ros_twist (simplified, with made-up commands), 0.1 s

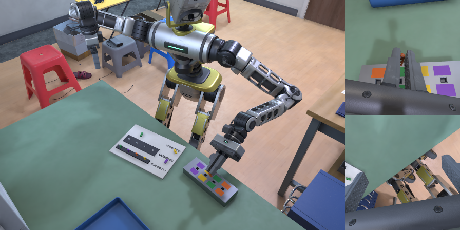R 325 -271 257, 0 0 -100, -68 -74 0, 110. L 499 352 95, 86 -20 -47, -37 -88 -30, 8. Base. Camera 1056 518 879, -64 -36 -68, -49 87 -1

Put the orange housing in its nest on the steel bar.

right_twist: {linear: {x: 0.000, y: 0.000, z: 0.000}, angular: {x: 0.00, y: 0.00, z: 0.00}}
right_gripper: {position: 0.110}
left_twist: {linear: {x: -0.007, y: 0.081, z: -0.025}, angular: {x: -0.65, y: -0.24, z: 0.19}}
left_gripper: {position: 0.007}
cmd_vel: {linear: {x: 0.000, y: 0.000}, angular: {z: 0.00}}
